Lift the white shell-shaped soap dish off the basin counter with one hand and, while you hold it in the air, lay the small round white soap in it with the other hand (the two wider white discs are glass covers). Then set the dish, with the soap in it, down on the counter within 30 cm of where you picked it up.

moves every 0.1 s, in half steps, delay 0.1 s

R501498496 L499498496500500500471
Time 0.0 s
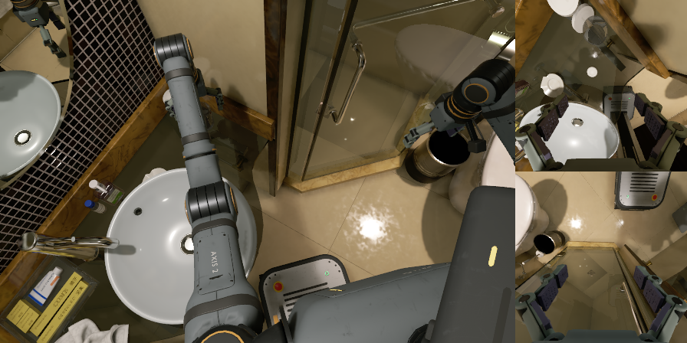C569 R596676337500600500403500474106e641649276 L447676360500600500597500526106e466642284

L493508498504496499500
L481526499508492498460
L470552497510482498466
L466574494508474498476
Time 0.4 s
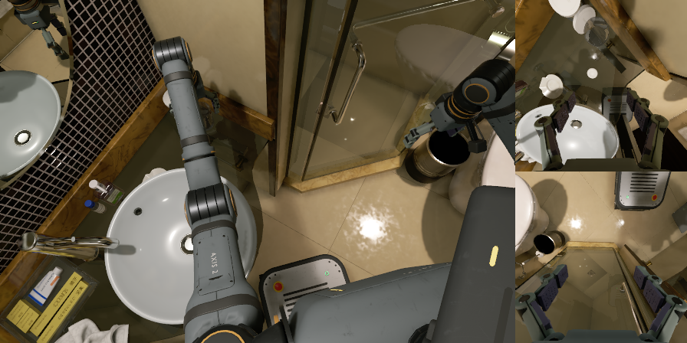C569 R596676337500600500403500474106e641649276 L445680360501600503596499529072e465644282

L470586489506466500500
L480588486502460501500
L487586483501456504500
L493584481499456504500
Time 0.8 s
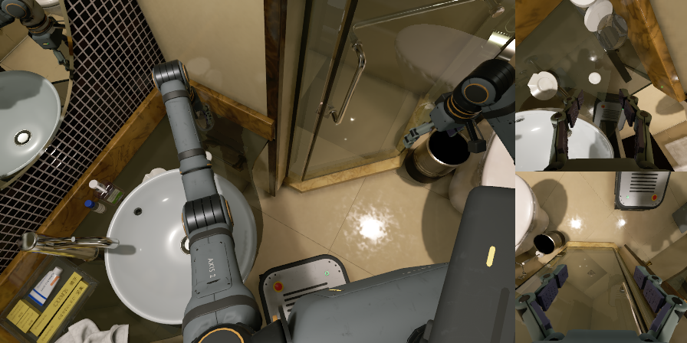C569 R596676337500600500403500474106e641649276 L441693359500600505589498546063e464648279

L495584479499456504500
L497584480500456502500
L496586476500458502500
L496586474501460504500
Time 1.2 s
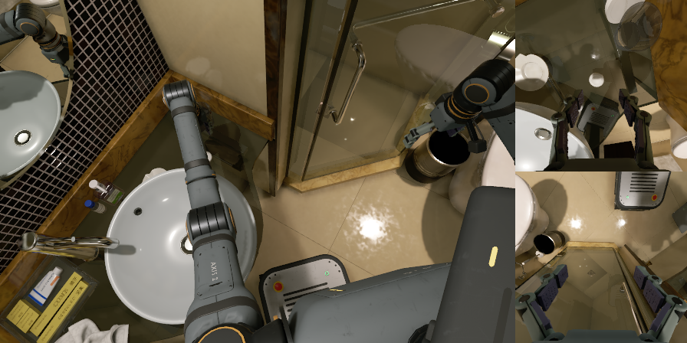C569 R596676337500600500403500474106e641649276 L440707356497600503574500568063e465652276

L494580475501466504500
L495570481505472503500
L497548488504482501500
L499526494504490501500
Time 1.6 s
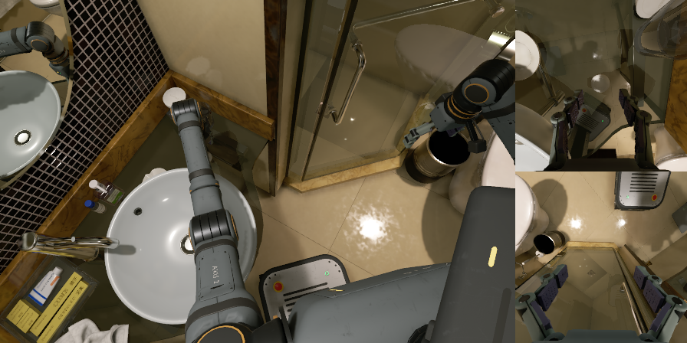C569 R596676337500600500403500474106e641649276 L439722352494600504558500581063e466656272

L499508496
hold
hold
hold
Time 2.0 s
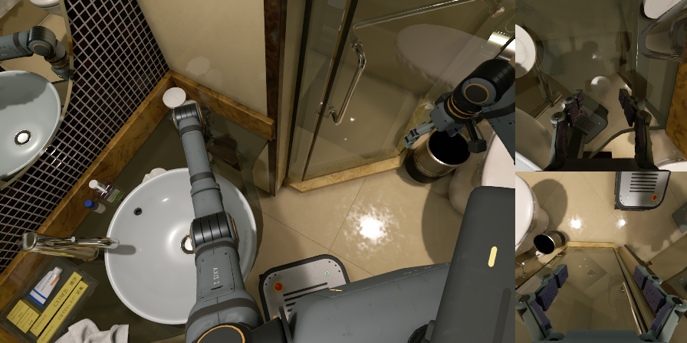C569 R596676337500600500403500474106e641649276 L439723352494600504557500582063e466657272

hold
hold
L499496496
L499494496
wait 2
L499498496
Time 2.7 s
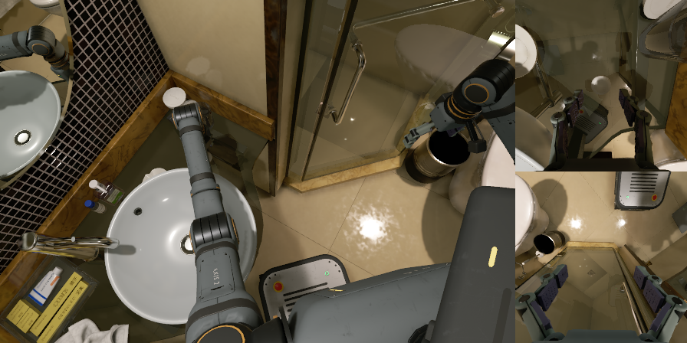C569 R596676337500600500403500474106e641649276 L439723352494600504557500582063e466657272

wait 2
L500510498
L500530498
L501544498
R500498498 L500546498500500502500
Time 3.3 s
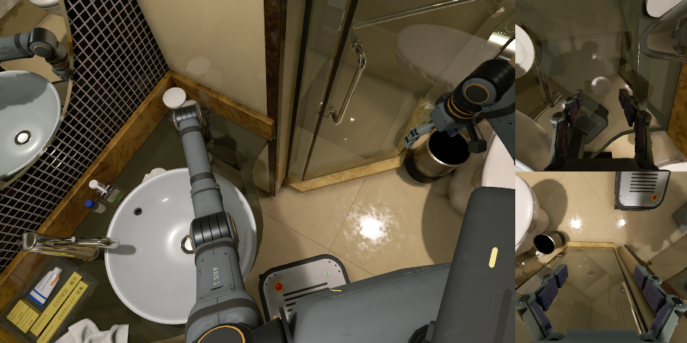C569 R596676337500600500403500474106e641649276 L439727352494600504557500582063e466656272

L500538498
L500532498
L501522498
L501512496
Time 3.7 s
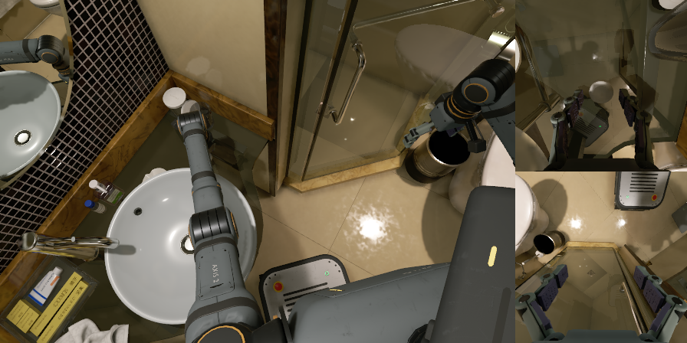C569 R596676337500600500403500474106e641649276 L439733352493600504557500582063e466654274

hold
L499498496500500500474
hold
hold
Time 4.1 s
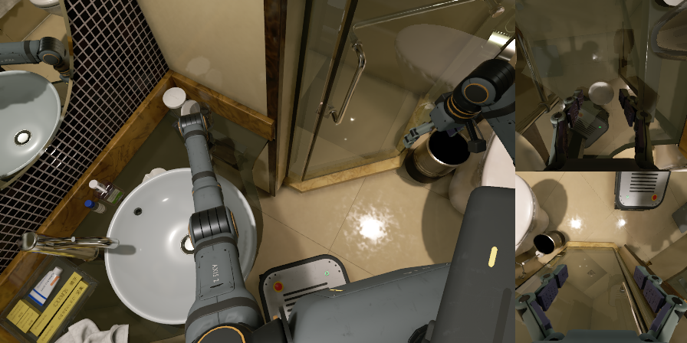C569 R596676337500600500403500474106e641649276 L439734352493600504557501582063e466654274

hold
hold
hold
hold
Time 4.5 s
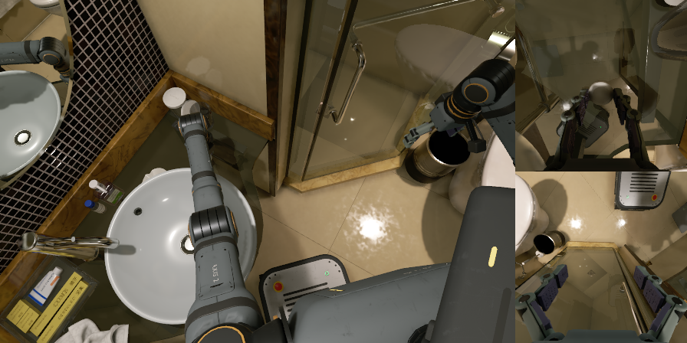C569 R596676337500600500403500474106e641649276 L439734352493600504557501582043e466654275

hold
hold
L501486498502500500490
L501466498
L501448498
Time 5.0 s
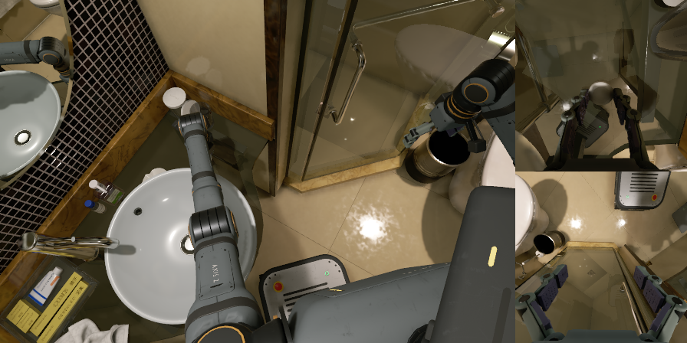C569 R596676337500600500403500474106e641649276 L439733352493600505557500582043e466654274

L499438496
L499448496
L499466496
hold
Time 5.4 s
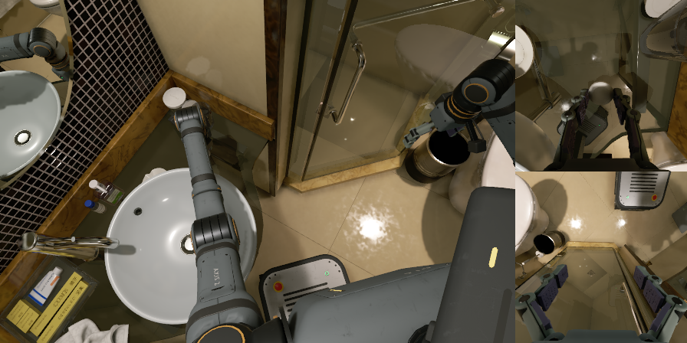C569 R596676337500600500403500474106e641649276 L439724352493600505557500582043e466657271

hold
hold
R499498496500502500496 L501498498500500498500
R493506498499506504500 L512494499497504495500
R485516499499514511493 L525490500495510489500
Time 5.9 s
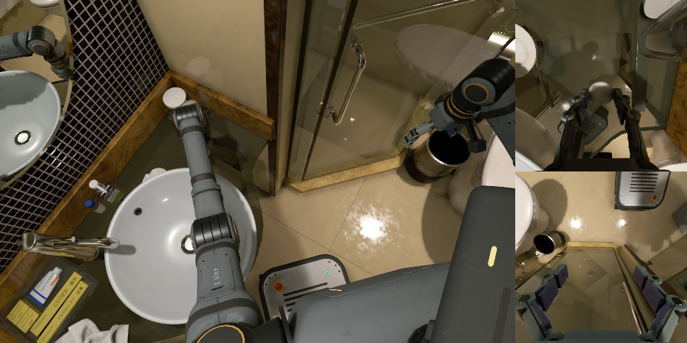C569 R596676337500600500403500475105e641650276 L440723352494600505557500582043e466657272

R478528501496522516500 L544486502494518483500
R469534501495530520496 L556486501492524477500
R465536500491536523500 L565486496491528473500
R461536499489540523496 L568486493490530469500
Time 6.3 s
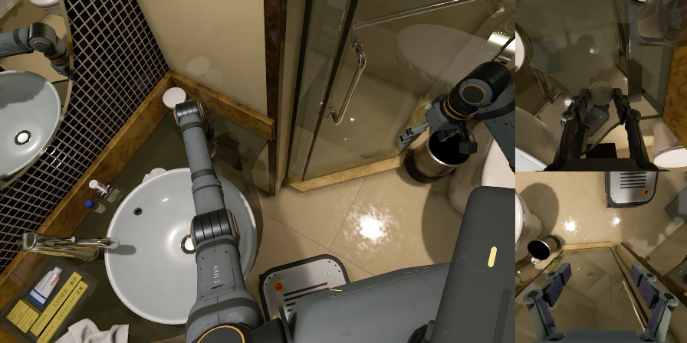C569 R592681338491600497401491488095e639652275 L447722353504600501565497576043e467655274

R459534500487540522500 L571486488492532467500
R456532498484540520497 L571486487492532467500
R454530499482540519500 L570484483492532467500
R454526497480540517496 L570484483492532469500
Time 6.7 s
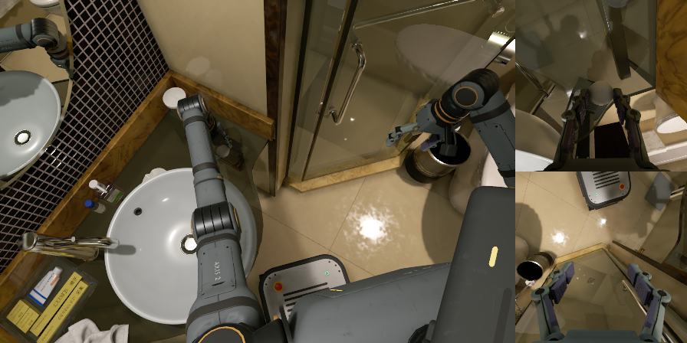C569 R586687338479598494402480509088e636656274 L457720352519598495575489565043e467652277

R452524497478538518500 L569482481494532468500
R452522497477538516497 L571484478494532468500
R450520496475538516500 L572482474494532467500
R448516497475538515496 L573482472494532467500
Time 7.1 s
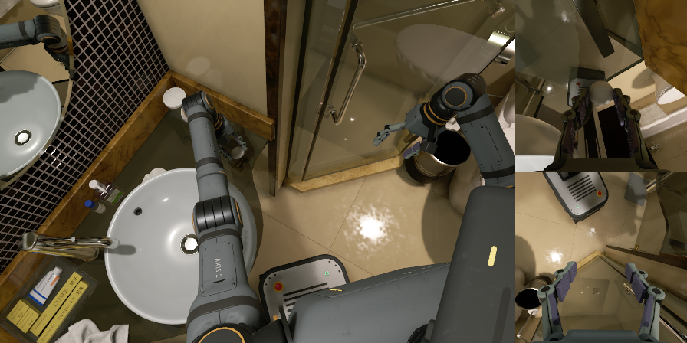C569 R578691338467594487410473534081e628662274 L469718349534593486583477551043e469650279

R444516499473538515500 L579480468494534467500
R442514500472536513497 L584480467494534468500
R440514500472536513500 L590482465495532472500
R440514500472536513496 L592488463496530474500
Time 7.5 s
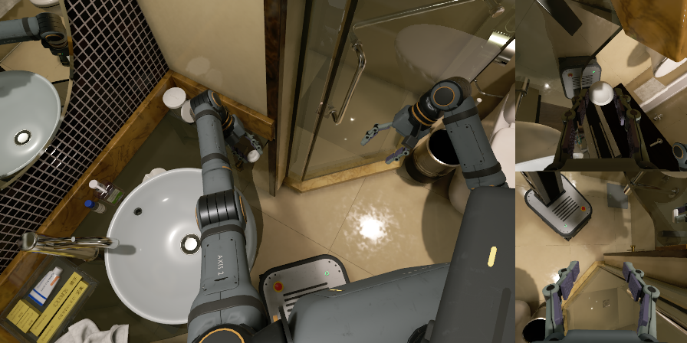C569 R569695338456588481422474557073e620666275 L482715345548584476586462535043e471647282

R439512503472538513500 L584492465497524480500
R439512503472538513497 L569494471501520485500
R437512503472536511500 L542496479
R435512506472536511496
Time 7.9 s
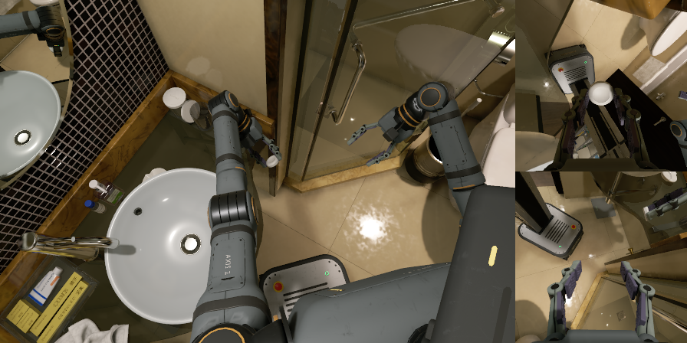C569 R558698339445580477440481578066e611670275 L497714340553578466585452522043e478650280

R434510506470536512500
R434510506470536512500
R434508506469534510500
R434508506467534510500
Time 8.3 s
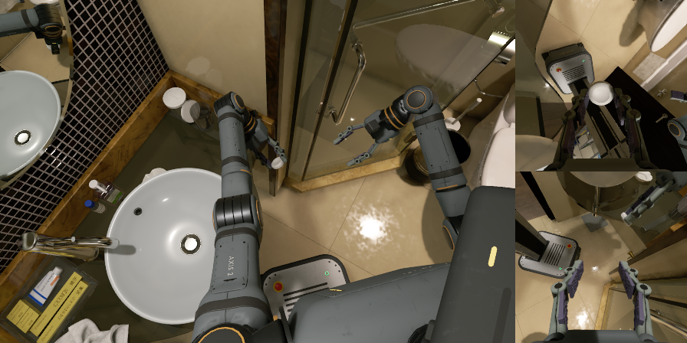C569 R547700340435572476459493591062e603672276 L499714339553577466585451521043e479650280

R434508506467534510500 L499496496
R432508507467534510497
R432508507467532508497
R432506507467532508497
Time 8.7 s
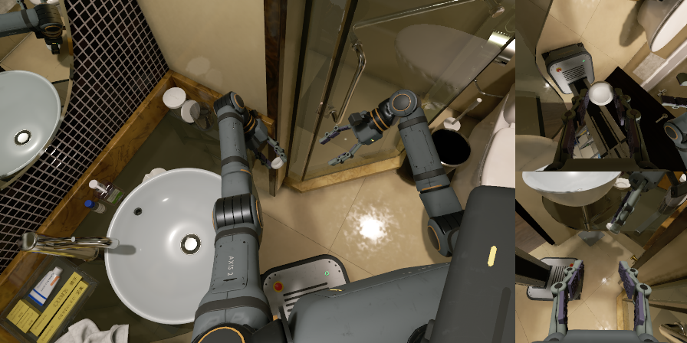C569 R536702341427563476477510597062e595674276 L499714339553577466585451521043e479651280

R434508506465532509500
R435508506465532509500
R439512503467530506500
R444514499468528506500
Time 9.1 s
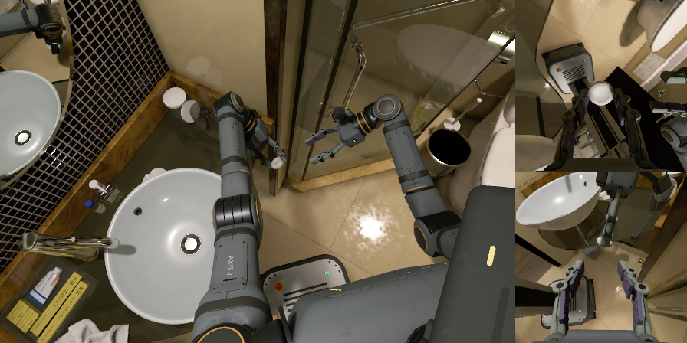C569 R524703343420555477493529595059e588674276 L498714340553577466585451521043e479651280

R455514495472524505500
R466512494478518503500
R480506493
R491502496494504501500
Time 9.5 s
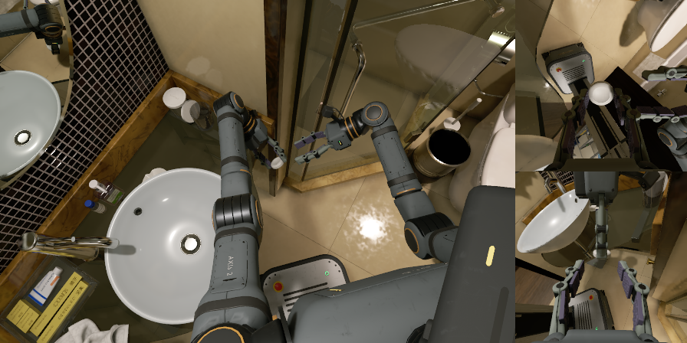C569 R517706342416550480504543590059e585674275 L498714339553577466585451521043e479651280

R499500496498502500500
hold
hold
hold
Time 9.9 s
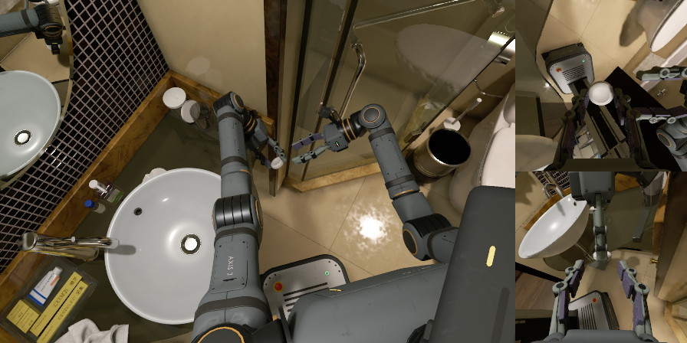C569 R516706342415549480506546589059e584675274 L498714340553577466585451521043e479650280

hold
hold
R500496498 L501498496
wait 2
R485506498
R468518496 L501496496
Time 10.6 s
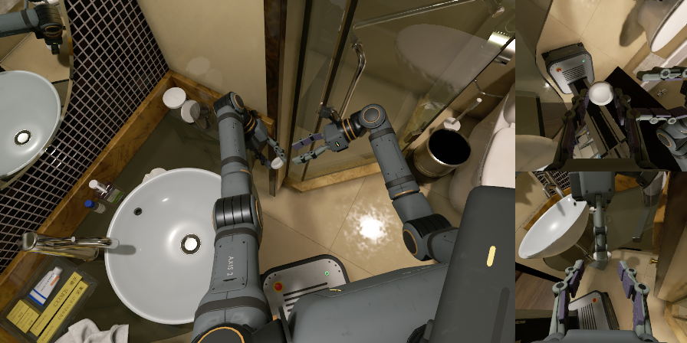C569 R516706342415549480506546589059e584675274 L499714339553577466585451521043e479651280

R455526495500498500500
R452526491
R456524490
R458522488
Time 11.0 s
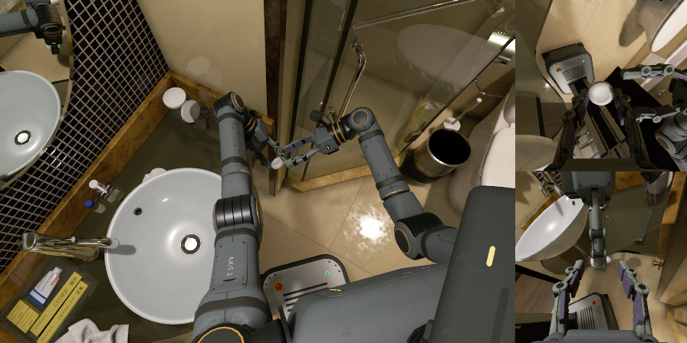C569 R508711341416549479505546589059e578674275 L499714339553577466585451521043e479651280

R462520489
R468516489
R480510493
hold
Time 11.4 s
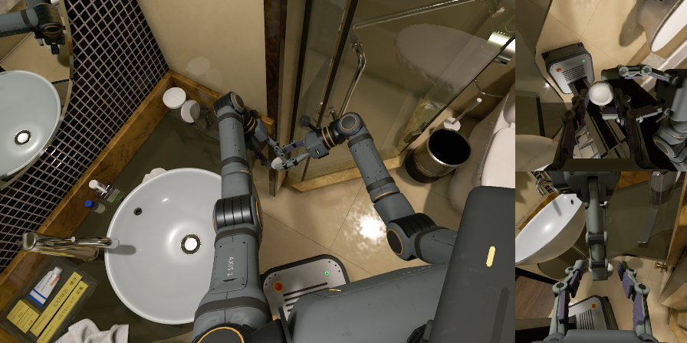C569 R503714339416549479505546589059e574673274 L499714339553577466585451521043e479651280

hold
R501498498500500500477
hold
hold
hold
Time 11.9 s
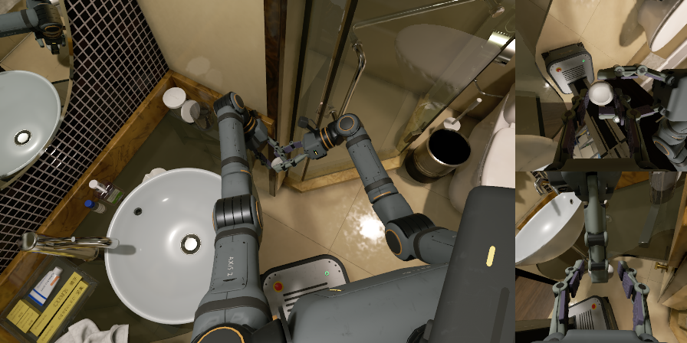C569 R502714339416549479505546589058e574673274 L499714339553577466585451521043e479651280

hold
hold
hold
hold
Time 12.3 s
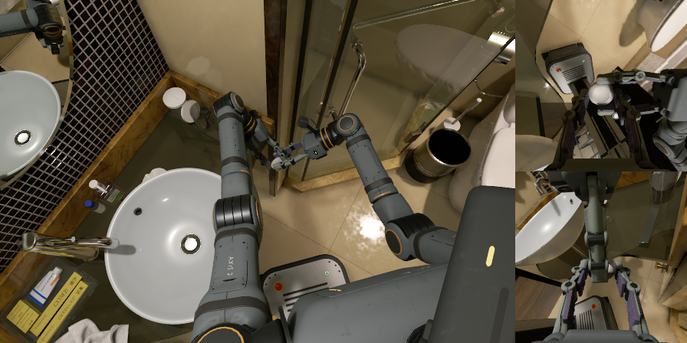C569 R502714339416549479505546589043e574673274 L499714339553577466585451521043e479651280

R500498498500500500490
hold
hold
hold
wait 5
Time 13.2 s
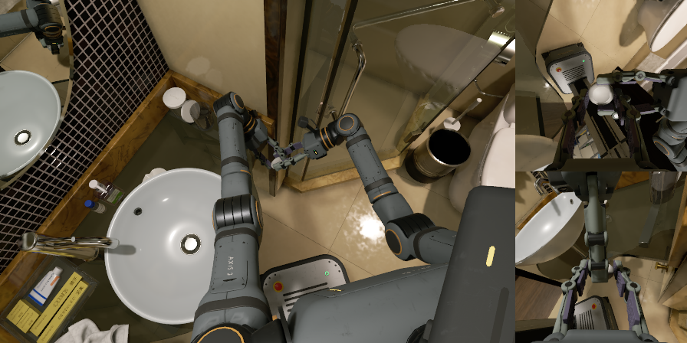C569 R502714339416549479505546589042e574673274 L499714339553577466585451521043e479651280

L501498496500500500515
hold
hold
hold
hold
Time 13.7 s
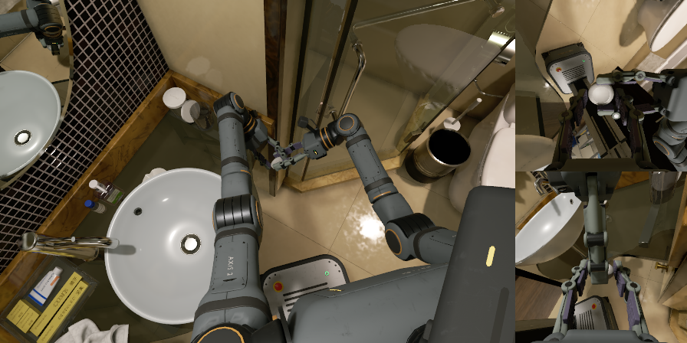C569 R502714339416549479505546589042e574673274 L499714339553577466585451521058e479651280

hold
L494488501
L483472508
L473458515
L467450518502502500500
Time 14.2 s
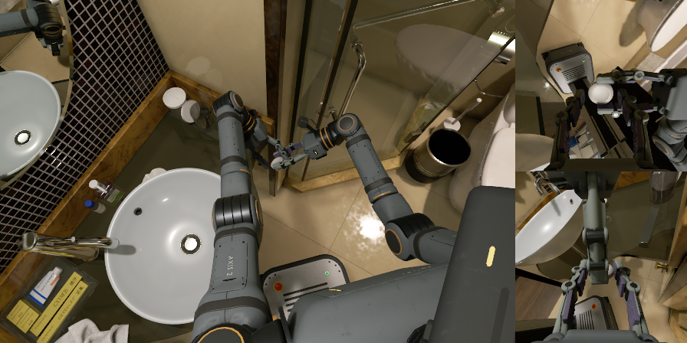C569 R502714339416549479505546589042e574673274 L498712340553577465585451521058e478650280

L467454518506510500500
L469462518512520499500
L468474514517530502500
L464482511521538503500
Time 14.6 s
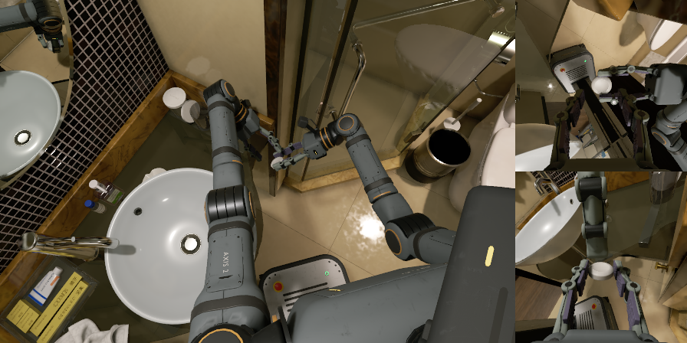C569 R502714339416549479505546589042e574673274 L492705344551579465586450513058e475643285

L458488506522542505500
L453494503522544507500
R512490499500500502500 L451498500520544507500
R532478504503496505500 L448500498518546508500
